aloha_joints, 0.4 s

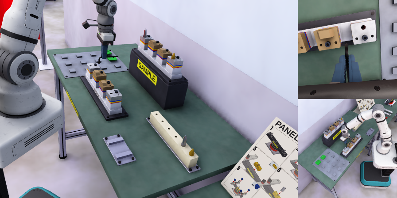R joints 4 20 118 0 44 34, 504 -29 158, -2 1 -100, 61 79 -1, 5. Torso joints 556. Base. Camera -458 -724 691, 77 35 -53, 48 -87 13
[0.067, 0.341, 2.052, 0.007, 0.766, 0.586, 0.05, 0.556, 0.000, 0.000, 0.000]

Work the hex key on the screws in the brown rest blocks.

[0.125, 0.328, 2.083, 0.000, 0.748, 0.126, 0.00, 0.556, 0.000, 0.000, -0.001]
